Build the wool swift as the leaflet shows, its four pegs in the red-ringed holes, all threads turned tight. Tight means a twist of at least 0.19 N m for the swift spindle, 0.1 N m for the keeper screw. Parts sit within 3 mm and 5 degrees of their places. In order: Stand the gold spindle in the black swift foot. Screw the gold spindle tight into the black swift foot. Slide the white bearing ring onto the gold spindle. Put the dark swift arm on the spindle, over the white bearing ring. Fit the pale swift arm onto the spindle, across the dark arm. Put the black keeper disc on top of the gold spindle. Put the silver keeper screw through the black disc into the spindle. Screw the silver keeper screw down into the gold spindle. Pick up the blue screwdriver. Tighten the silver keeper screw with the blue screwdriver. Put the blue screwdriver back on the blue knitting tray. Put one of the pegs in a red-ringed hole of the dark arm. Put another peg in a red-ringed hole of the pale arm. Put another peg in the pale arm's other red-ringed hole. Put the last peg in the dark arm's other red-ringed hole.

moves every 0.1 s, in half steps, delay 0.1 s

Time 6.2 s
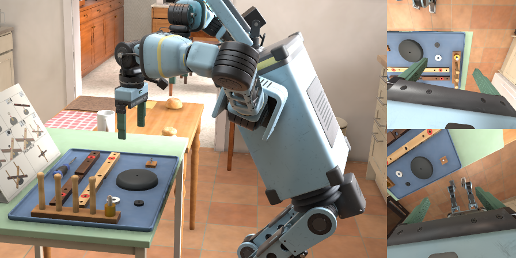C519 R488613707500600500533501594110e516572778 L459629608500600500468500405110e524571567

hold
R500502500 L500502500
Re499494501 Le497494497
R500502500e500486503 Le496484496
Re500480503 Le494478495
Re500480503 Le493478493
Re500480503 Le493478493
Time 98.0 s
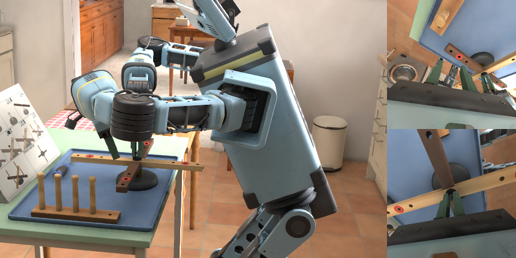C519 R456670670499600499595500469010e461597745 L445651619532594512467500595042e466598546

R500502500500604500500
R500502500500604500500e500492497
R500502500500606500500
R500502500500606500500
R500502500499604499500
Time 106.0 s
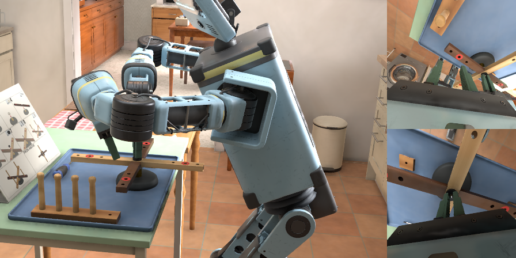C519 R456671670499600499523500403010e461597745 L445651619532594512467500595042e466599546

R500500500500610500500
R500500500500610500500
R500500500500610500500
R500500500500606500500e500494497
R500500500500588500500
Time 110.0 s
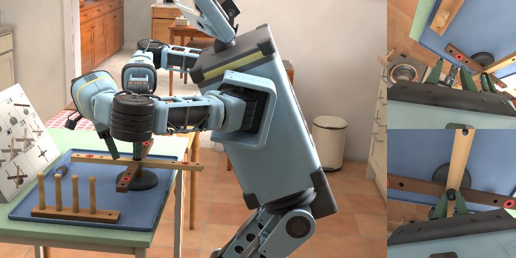C519 R456670670499600500460500592020e461600746 L445651619532594512467500595042e466599546

R499498499500416500500
R500500500500440500500
R500500500500468500500
hold
R500500500
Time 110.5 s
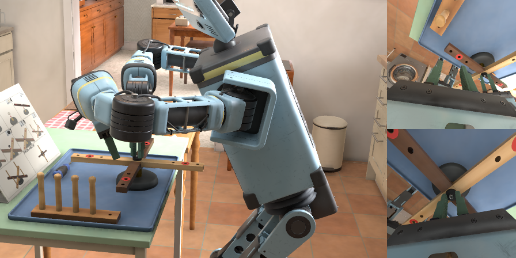C519 R456670670500600499417500555020e461600746 L445651619532594512467500595042e466599546

hold
R500500500500500500480
hold
hold
hold
R500500500500504500500
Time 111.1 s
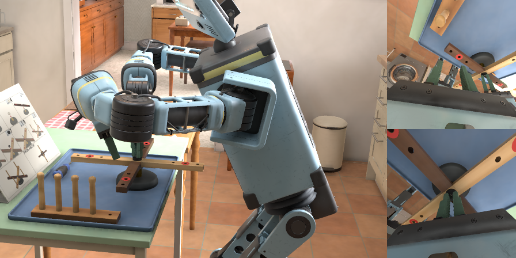C519 R456670670500600499417500555010e460600746 L445651619532594512467500595042e466599546

R500500500500524500500
R500500500500548500500
R500500500500576500500e500496497
R500500500500598500500
R500500500500608500500
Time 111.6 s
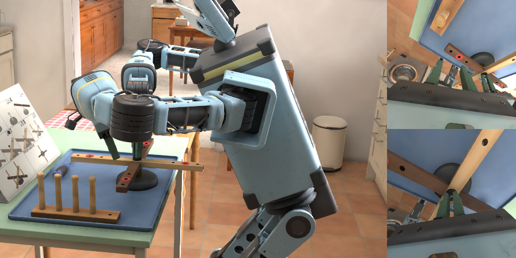C519 R456670670499600500458500591009e460600746 L445651619532594512467500595042e466599546

R500500500500610500500e500496500
R500500500500610500500
R500500500499610499500
R500500500499610499500e501492501
R500500500500612500500
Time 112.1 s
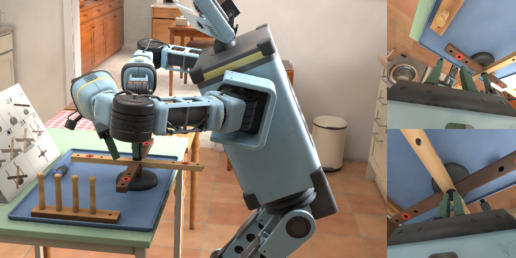C519 R456670670500600499548501588009e461600746 L445651619532594512467500595042e466599546

R500500500500612500500
R500500500500610500500
R500500500500610500500
R500500500500610500500e500494497
R499500499500610500500
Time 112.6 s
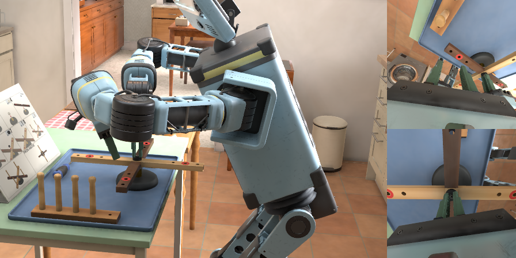C519 R456670670500600500600500491009e461598745 L445651619532594511467500595042e466599546

R499500499500610500500
R499500499500610500500e500494497
R499500499499610501500
R499500499499612501500
R499500499500612500500
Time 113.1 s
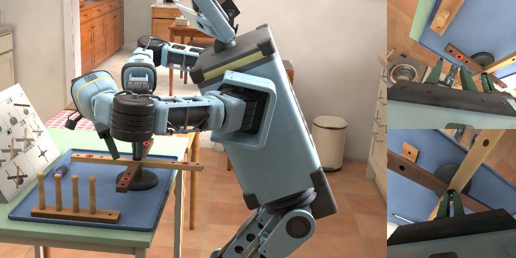C519 R456670670499600500542500409009e461597745 L445651619532594512467500595042e466599546

R499500499500610500500e500494497
R499500499500610500500
R497500500500610500500
R499500501500606500500e501492499
R499500501500588500500
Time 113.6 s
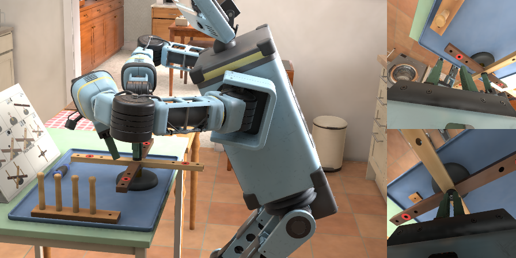C519 R456671670500600500444500417009e461596745 L445651619532594512467500595042e466599546

R499500501500564500500
R499500501500534500500
hold
hold
R499500501500500500510
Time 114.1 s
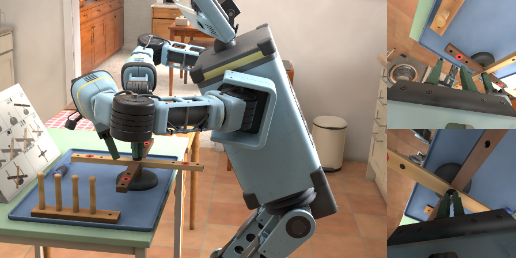C519 R456671670500600499422500438009e461596745 L445651619532594512467500595042e466599546

hold
hold
hold
R501500499501496501500
R501500499501476501500
R500500500500452500500
